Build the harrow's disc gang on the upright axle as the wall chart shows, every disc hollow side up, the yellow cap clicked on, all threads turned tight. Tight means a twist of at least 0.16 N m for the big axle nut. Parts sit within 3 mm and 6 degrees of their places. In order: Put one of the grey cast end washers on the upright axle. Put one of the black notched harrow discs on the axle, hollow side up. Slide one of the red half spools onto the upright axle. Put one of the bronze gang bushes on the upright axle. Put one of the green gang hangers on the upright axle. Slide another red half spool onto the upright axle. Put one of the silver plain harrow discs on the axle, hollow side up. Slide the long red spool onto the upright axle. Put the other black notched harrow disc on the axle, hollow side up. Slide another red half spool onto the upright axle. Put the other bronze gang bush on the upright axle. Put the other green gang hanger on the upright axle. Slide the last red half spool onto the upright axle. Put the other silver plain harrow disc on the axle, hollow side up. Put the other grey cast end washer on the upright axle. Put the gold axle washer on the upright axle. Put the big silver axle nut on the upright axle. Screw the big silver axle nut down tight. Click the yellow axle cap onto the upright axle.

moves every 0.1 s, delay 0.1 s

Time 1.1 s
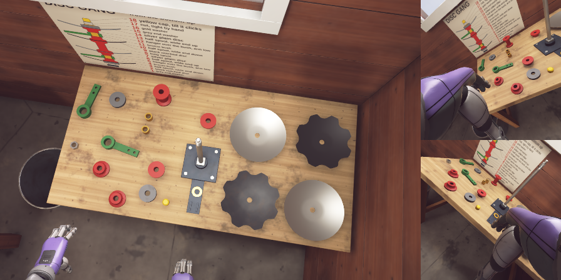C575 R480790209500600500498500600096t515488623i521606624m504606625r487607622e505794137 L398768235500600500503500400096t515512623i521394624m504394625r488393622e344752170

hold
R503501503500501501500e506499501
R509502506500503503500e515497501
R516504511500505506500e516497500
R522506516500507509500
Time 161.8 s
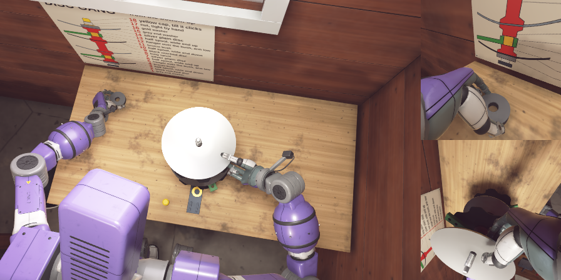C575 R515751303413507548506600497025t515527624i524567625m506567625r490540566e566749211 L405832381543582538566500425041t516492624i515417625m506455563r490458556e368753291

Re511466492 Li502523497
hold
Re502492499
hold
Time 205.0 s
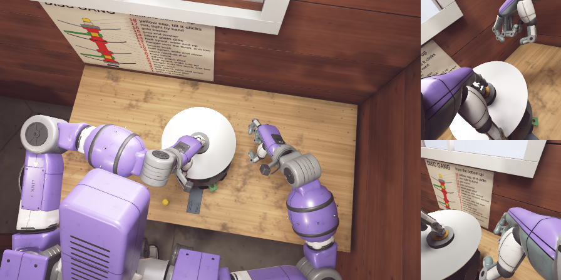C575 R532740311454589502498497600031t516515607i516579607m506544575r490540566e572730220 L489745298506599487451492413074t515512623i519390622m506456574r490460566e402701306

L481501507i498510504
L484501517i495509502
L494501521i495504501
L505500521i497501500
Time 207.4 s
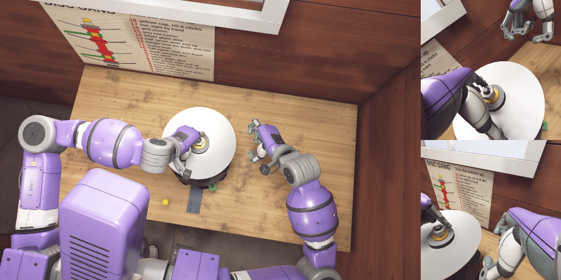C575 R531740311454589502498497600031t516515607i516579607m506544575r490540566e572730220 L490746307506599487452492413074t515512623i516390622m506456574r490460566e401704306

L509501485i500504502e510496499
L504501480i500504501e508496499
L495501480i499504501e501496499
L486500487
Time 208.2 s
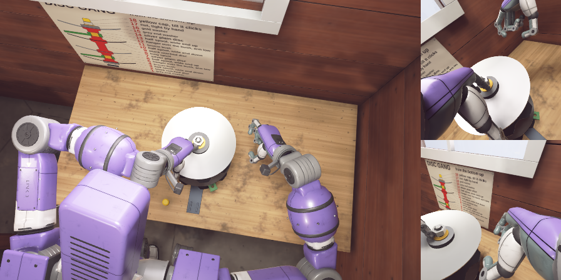C575 R531740310454589502498497600031t516515607i516579607m506544575r490540566e572730220 L484746299506599487450492414069t515513623i517400625m506456574r490460566e397702306

L505500522i497492497
L515500517i498487496
L521501507i500487495
L521500496i503493497
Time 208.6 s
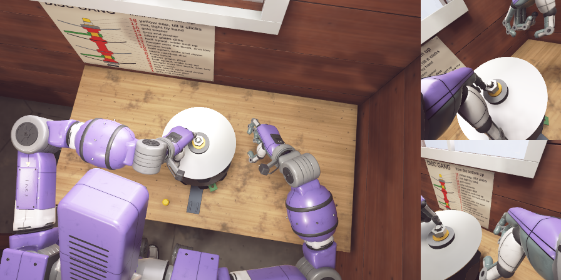C575 R531740311454589502498497600031t516515607i516579607m506544575r490540566e572730220 L488746307506599487452491413073t515513623i511392622m506456574r490460566e399704306

L517500486i504499500
L507500482i503503502
L497500481i501504503e501495499
L487500486i500505502e492494499
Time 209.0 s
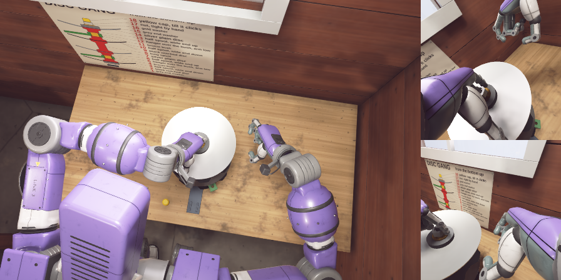C575 R531740311454589502498497600031t516515607i516579607m506544575r490540566e572730220 L491746300506599487451492413074t515513623i516391622m506456574r490460566e403703306

L481501493i499505502
L480501504500500500500i498506501
L483501515i497504501
L492501521i497501500
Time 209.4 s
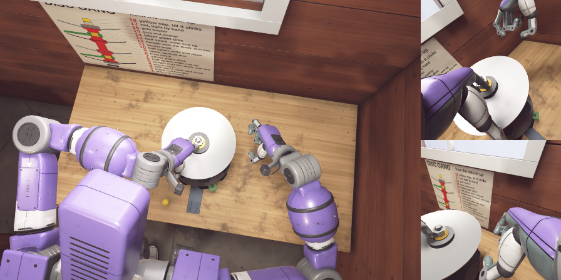C575 R531740310454589502498497600031t516515607i516579607m506544575r490540566e572730219 L484747300506599488450492414068t515513623i517402625m506456574r490460566e396703306

L503500522i497498499
L513500517
L520501509
L522500498i502493499
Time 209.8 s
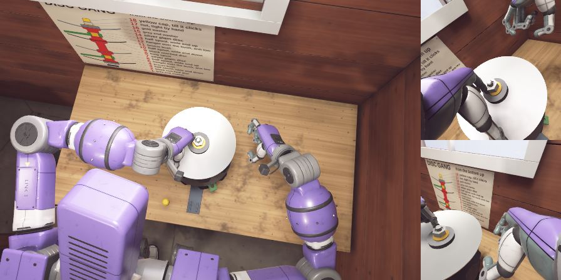C575 R531740311454589502498497600031t516515607i516579607m506544575r490540566e572730220 L486747307505599487452492413067t515512623i511405625m506456574r490460566e396704306

L520500486i504498500
L510500479i505505502
L499500478i505509503e503496500
L488500484i502511503e493495499
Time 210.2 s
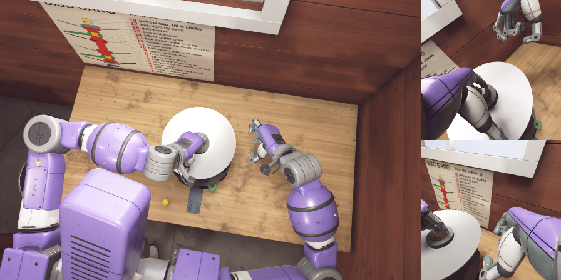C575 R532740311454589502498497600031t516515607i516579607m506544575r490540566e572730219 L492747300506599488451492413071t515512623i517397624m506456574r490460566e404703306

L481501492i501510503
L481500502i499499500
L484500511i498492498
L491500510i498490498
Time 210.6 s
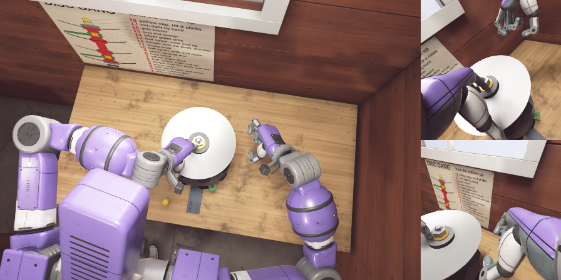C575 R531740311454589502498497600031t516515607i516579607m506544575r490540566e572730220 L485747299506599488451492413068t515512623i517403626m506456574r490460566e398703306

L497500504i499492498
Li499492498
Li500491497
Li500491496
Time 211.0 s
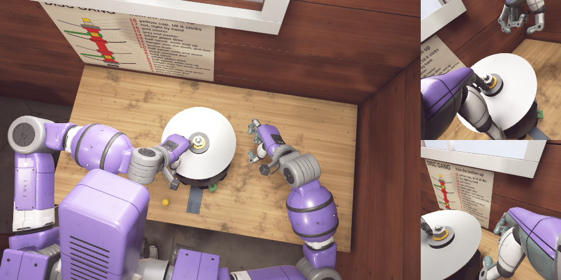C575 R531740311454589502498497600031t516515607i516579607m506544575r490540566e572730220 L483747301506599487451492413069t515512623i515400625m506456574r490460566e395703306

L502499505i500490496
L505499513i500490496
L509499517i501488495
L517500514i502486495
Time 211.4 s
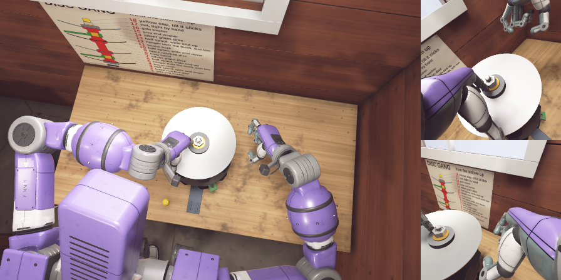C575 R531740311454589502498497600031t516515607i516579607m506544575r490540566e572730220 L483747304505599487451491413070t515512623i513399625m506456574r490460566e395704306

L522500504i503488496
L521500493i504492497
L515500485i504498499
L505500481i500504502e509495499
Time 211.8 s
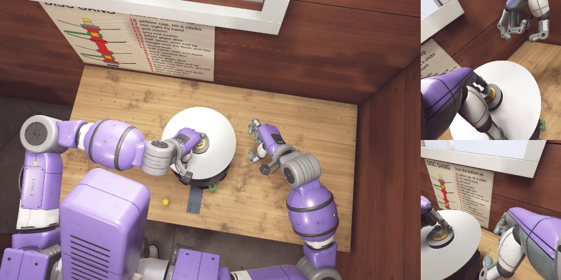C575 R532740311454589502498497600031t516515607i516579607m506544575r490540566e572730220 L491747305506599487451492413076t515513623i516387621m506456574r490460566e401704306

L495500482i499506503e499494499
L486500487i498505502
L481500495
L480500506i497503501
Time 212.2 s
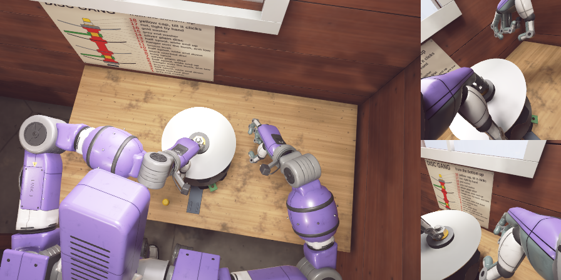C575 R532740311454589502498497600031t516515607i516579607m506544575r490540566e572730219 L488747298506599488450492414072t515513623i519395624m506456574r490460566e400703306

L484500516i497501500
L493501522i496497498
L504500521i497493497
L515500517i497488496
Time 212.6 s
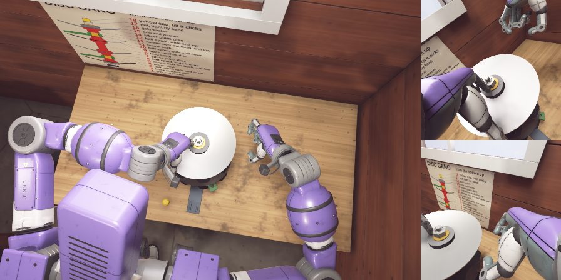C575 R531740311454589502498497600031t516515607i516579607m506544575r490540566e572730220 L484747305506599487451492413067t515512623i513403626m506456574r490460566e395704306

L519500512i500487496
L514499511i503490497
L508498510i504496499
L507498503i502502501
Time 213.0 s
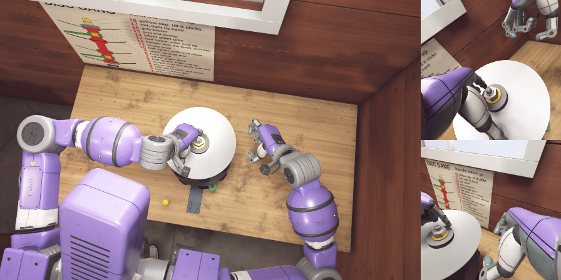C575 R532740311454589502498497600031t516515607i516579607m506544575r490540566e572730220 L489747309506599487451492413074t515512623i513390622m506456574r490460566e399704306

L507500498500498499500i501504502
L506501499500494498500
L503501503499490497500t500496502i500513503e504496500
L502501506499486496500t500490501i500513502
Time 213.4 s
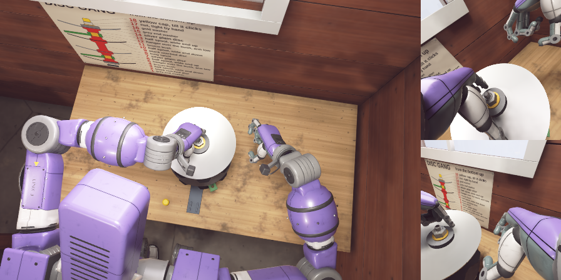C575 R531740311454589502498497600031t516515607i516579607m506544575r490540566e572730220 L492747310509599487458492409071t515512623i515396624m506456574r490460566e402704306

L502501507500484495500t500489501i500511501
L503502506501483495500t500489500i500509500
L502502506502483495500t500488500i500512500
L502502506503483495500t500487500i500513500
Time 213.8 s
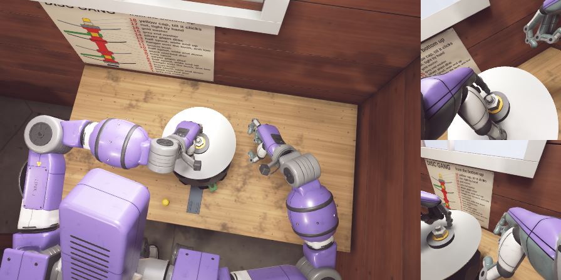C575 R531740311454589502498497600031t516515607i516579607m506544575r490540566e572730220 L493747312518598491478495403052t515500624i515409625m506456574r490460566e404704306

L502502505503484495500t500487500i500510500
L502502503503487497500t500491500i501507500
L502501502502492498500t500501500i500501500
L501500501t500498500i500501500
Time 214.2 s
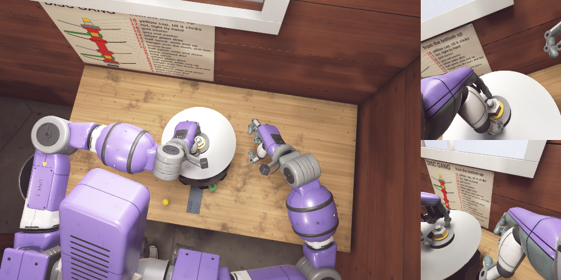C575 R531740311454589502498497600031t516515607i516579607m506544575r490540566e572730220 L494748315525597499500500400031t515486624i515422625m506456574r490460566e408705306

Lt501489499i501513498m500500499r500500499
Lt499500500i499500500m500500501r500500501
Lt499500500i500497500
L500500500500502500500t499504500m500500501r500500501
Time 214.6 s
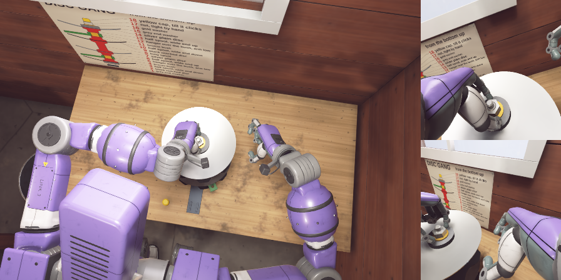C575 R531740311454589502498497600031t516515607i516579607m506544575r490540566e572730220 L494748315526597500501500400028t515484624i515424625m507456574r490460566e408705306

L500500501500506500500t500501500i500497500
L500500501500511500500
L500500500500515500500
L499500501500517500500e484502501
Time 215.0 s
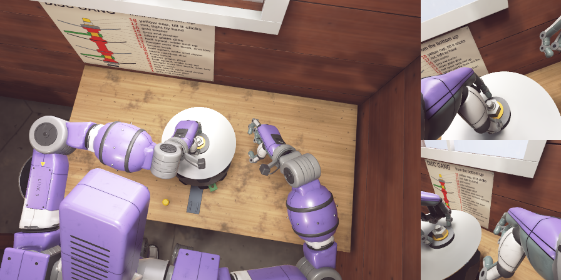C575 R531740311454589502498497600031t516515607i516579607m506544575r490540566e572730220 L494748315525597496486500401031t515485624i515422625m506456575r490460566e404706306

L500500501500518500500
L500500501500517500500
L500501501500513500500
L500500501500509500500
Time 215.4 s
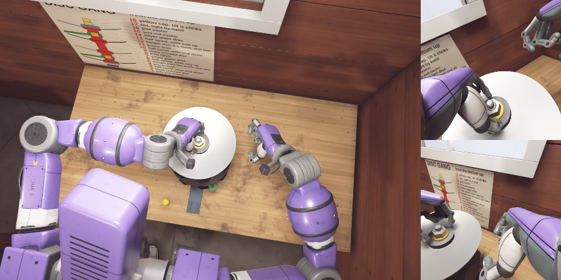C575 R531740311454589502498497600031t516515607i516579607m506544575r490540566e572730220 L494748315524597491464500407031t515485624i515422625m506456575r490460566e399707307

hold
hold
hold
Lt500495500i500504500
Lt500494500i500505500
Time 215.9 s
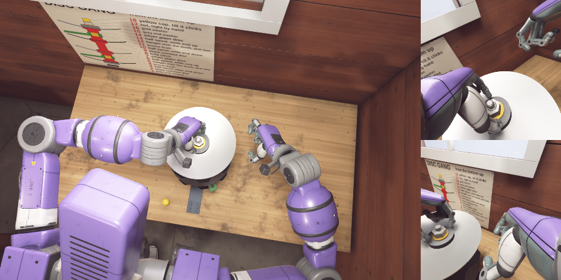C575 R531740311454589502498497600031t516515607i516579607m506544575r490540566e572730220 L494748315523597490459500409031t515485624i515422625m506456575r490460566e398708307

hold
Lt500496500i500504500
Lt500496500i500504500
Li500504500
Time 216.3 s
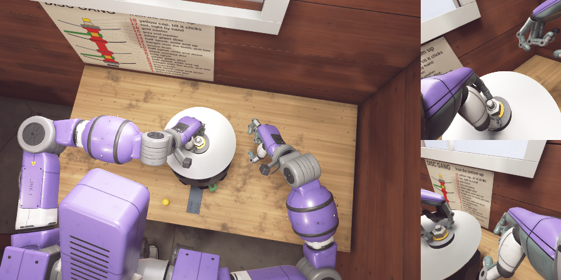C575 R531740311454589502498497600031t516515607i516579607m506544575r490540566e572730220 L494748315523597490459500409021t515478624i515428625m507456575r490460566e398708307

Lt500496500i500504500
Lt500496500i500504500
Lt500496500i500504500
Lt500501500i500504500
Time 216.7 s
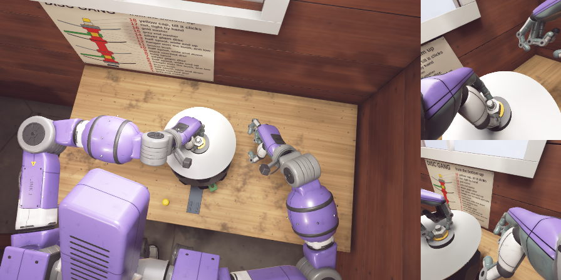C575 R531740311454589502498497600031t516515607i516579607m506544575r490540566e572730220 L494748315523597490459500409015t515475625i515432625m507456575r490460566e398708307

L500500500t500501500i500504500
Lt500499500i499500500
Lt501486497i501511497m500500498r500500499
Lt503472491i504524491m500500497r500500497
Lt504462484i507535483m500500497
Lm500500497r500500497
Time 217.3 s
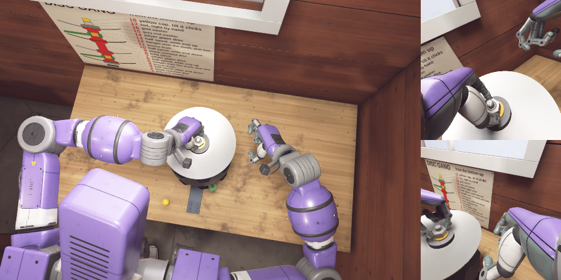C575 R531740311454589502498497600031t516515607i516579607m506544575r490540566e572730220 L494748315523597490459500409012t515473624i515435625m507456572r490460565e398708307

Li507535483m500500497r500500497
Lm500500497r500500497
L500500500500503500500t504464484m500500497r500500497
L500500501500510500500
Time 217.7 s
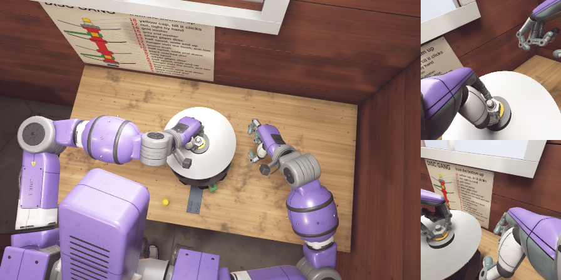C575 R531740311454589502498497600031t516515607i516579607m506544575r490540566e572730220 L494748315523597490459500409011t515472624i515435625m507456569r490460561e398708307

L501500501500515500500m500500497r500499497e491503500
L501500501500517500500
L501500501500517500500m500500497r500499497
L501500501499517500500
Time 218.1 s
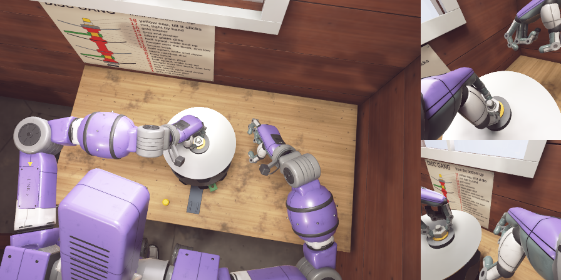C575 R531740311454589502498497600031t516515607i516579607m506544575r490540566e572730220 L494748315520597485438500422011t515472624i515436625m507456565r490459557e394710307

L501500501499517500500i507534484m500499498r500499499
L501500501500517499500
L501500500500517499500e498503500
L501500501500517500500
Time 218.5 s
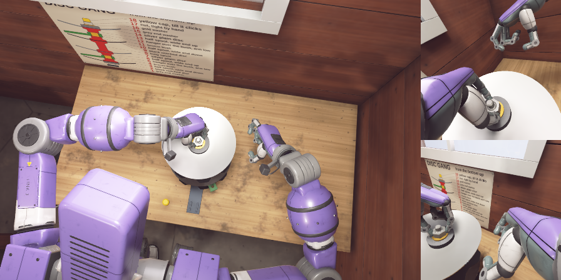C575 R531740311454589502498497600031t516515607i516579607m506544575r490540566e572730220 L494748315516597480422501438012t515472624i515435625m507455564r490458556e393712307

L501500501500517500500
L501499500500517500500
L502500500500516500500
L502500500500517500500
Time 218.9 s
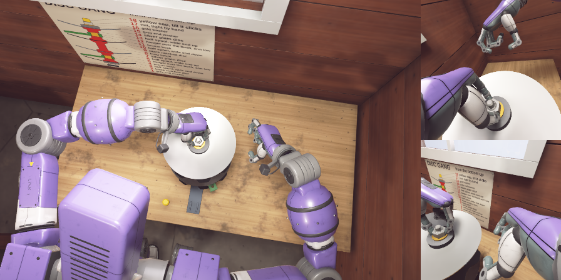C575 R531740311454589502498497600031t516515607i516579607m506544575r490540566e572730220 L494748315510597477407501462012t516472624i515436625m507455564r490458556e394715307

L501500500500517500500
L502500500499517500500
L502500499499518501500
L501499499500518501500
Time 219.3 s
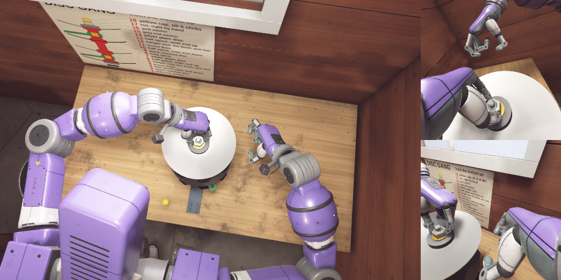C575 R531740311454589502498497600031t516515607i516579607m506544575r490540566e572730220 L495748315504597475401501487012t519473624i515436625m507455564r490458556e399718307

L501499498500517500500t499463484m500500499r499499499
L501499498500517500500
L501499498500518501500
L501499498500518501500e519497498
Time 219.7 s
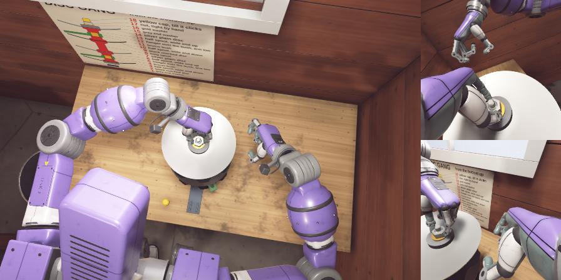C575 R531740311454589502498497600031t516515607i516579607m506544575r490540566e572730220 L495748316498597475401501512012t520472624i515436625m507455563r489457556e406720307

L501499498500518501500t496464484i507534483
L501499497500518501500
L501499497500517501500
L500499498500513501500
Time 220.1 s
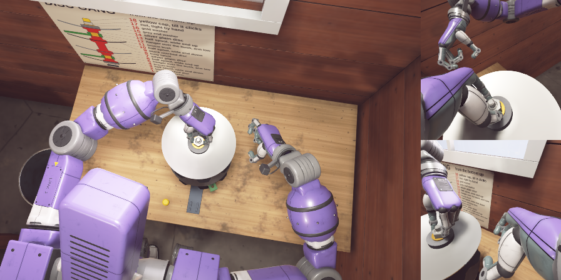C575 R531740311454589502498497600031t516515607i516579607m506544575r490540566e572730220 L495748316492597477407501536012t522473624i515436625m507455563r489457555e414719306

L500499497500510501500t492463483
L499498497500508501500
L499498497500507501500
Lt489463483
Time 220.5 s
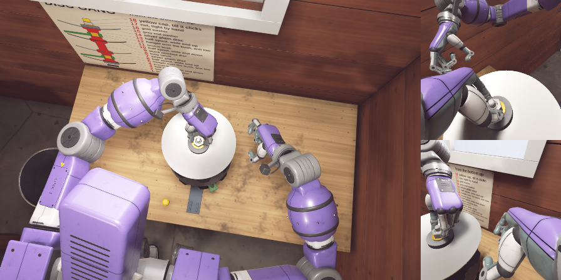C575 R531740311454589502498497600031t516515607i516579607m506544575r490540566e572730220 L495748315490597477411501545012t523473624i515436625m507455563r489457555e418719305

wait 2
Lt496478493i504522492
Lt498496499i501504499
Lt500501500i500499500
Lt499501500i500498500
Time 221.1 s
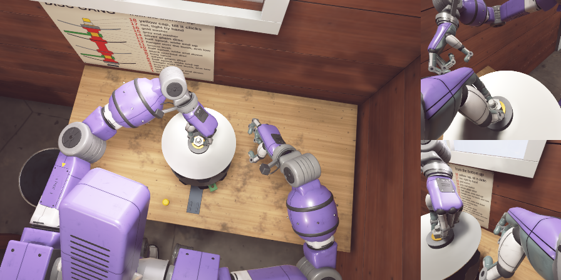C575 R532740311454589502498497600031t516515607i516579607m506544575r490540566e572730220 L495748315489597478412501547014t524474625i515435625m507455563r489457555e419718305

Lt499501500i500499500
Lt500502500i500499500
Lt497508500i500494500m500501503r500501503
Lt495512500i501486500m500501506r501503506
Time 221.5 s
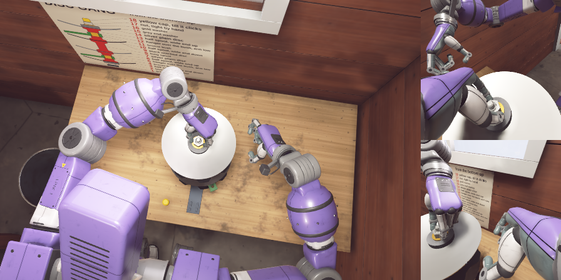C575 R531740311454589502498497600031t516515607i516579607m506544575r490540566e572730220 L495748315488597478412500548016t524475625i515432625m507455563r489457555e419718305

Lt494511500i501486500r501503507
Lt494506500i500492500m499500506r501502506
Li500499500m499500506r500500505
hold
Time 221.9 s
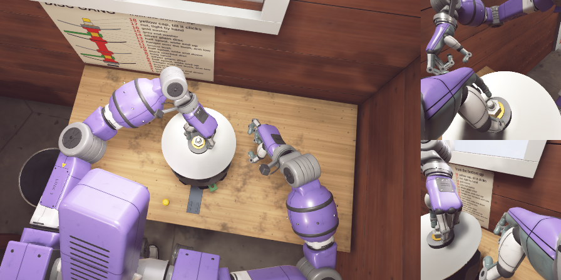C575 R531740311454589502498497600031t516515607i516579607m506544575r490540566e572730220 L495748315488597478412500548035t517487625i515418625m506456570r490460563e419718305

Lm500500503
Lr500500501
hold
hold
L500496507500497500500
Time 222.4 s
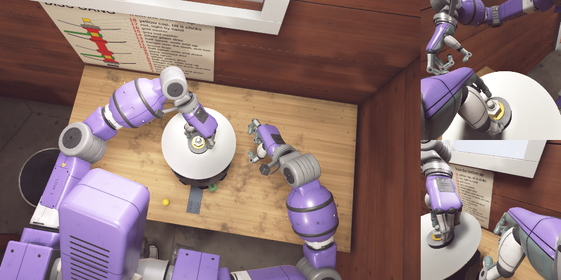C575 R531740311454589502498497600031t516515607i516579607m506544575r490540566e572730220 L495748315488597478412500548034t516487625i515419625m506456574r490460566e419718305

L499491515500494500500t500497500i500503500
L498486524499490501500i500504500
L496485530498487501500t500484498i501515498m500500498r500500498
L487487530497486501500t500497500i500502500m500500501r500501500
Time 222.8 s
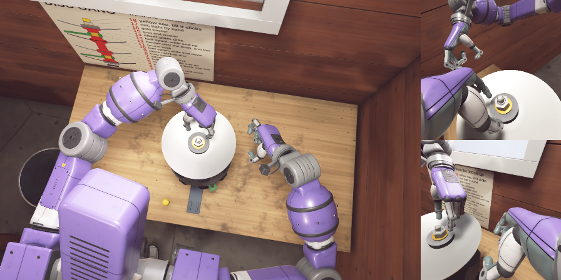C575 R531740311454589502498497600031t516515607i516579607m506544575r490540566e572730220 L494743323490596475407500537030t516485625i515423625m506456574r490460566e420715304

L475490523496487501500t500488498i501512498m500500499r500500499e479493505
L462494506497492500500t499506500i499494501m500500501r500500501
L453498488498498500500m500500501
L449501479498502500500
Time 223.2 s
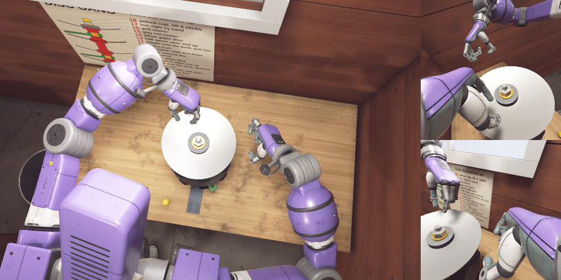C575 R531740311454589502498497600031t516515607i516579607m506544575r490540566e572730220 L482740328494595470403501523020t515478624i516429625m506456573r490460565e411713306

L449501477498503500500
L449501477498502500500e445509494
L449501477497502500500e447507490
L448502478497503500500e451507487
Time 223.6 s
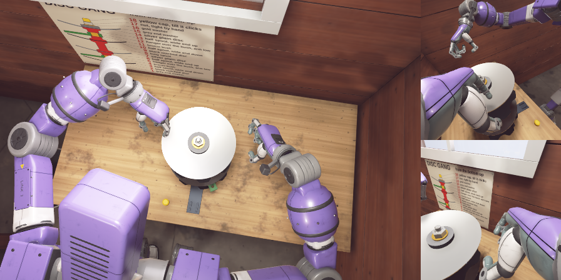C575 R531740311454589502498497600031t516515607i516579607m506544575r490540566e572730220 L460740319493595468403501525028t514483624i515424625m506456574r490460566e386719306

L448504482497503500500
L447507487497504500500
L447511493497504500500
L450516504496505499500
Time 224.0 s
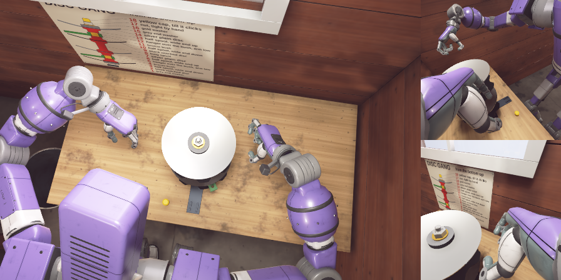C575 R531740311454589502498497600031t516515607i516579607m506544575r490540566e572730220 L434743312492593465405503530028t514483624i515424625m506456575r490460566e361724297

L452521515495505499500e482508488
L462527525495505499500e496507496
L471533530495504499500
L486541522495499499500
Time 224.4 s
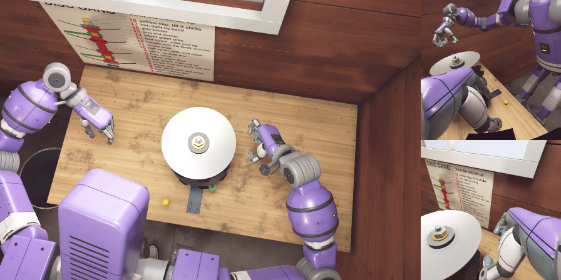C575 R531740311454589502498497600031t516515607i516579607m506544575r490540566e572730220 L418752319492591460407507535028t514483624i515424625m506456575r490460566e357726294

L499549511495494500500
L511551498496490502500
L521546487497488502500e493519490
L527543479498486502500
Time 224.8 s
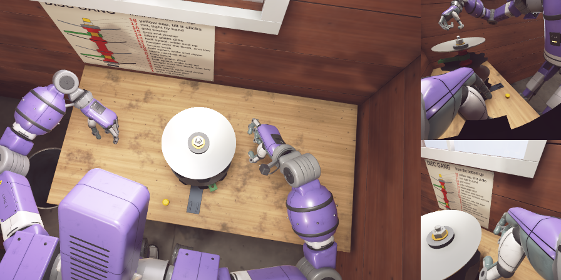C575 R531740311454589502498497600031t516515607i516579607m506544575r490540566e572730220 L421775320497587452403509522028t514483624i515424625m506456575r490460566e358737292

L528539476498485502500
L529538474497485502500
L530537474497485502500
L531538473497484502500
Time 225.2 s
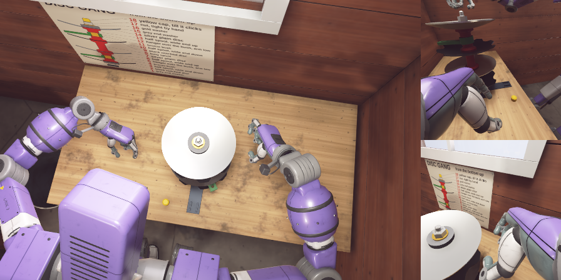C575 R531740311454589502498497600031t516515607i516579607m506544575r490540566e572730220 L432790311504586448400506502028t514483624i515424625m506456575r490460566e356743288

L530536474498485502500e497515490
L529537473497485501500e500515491
L529537473497485501500
L527532476497486501500
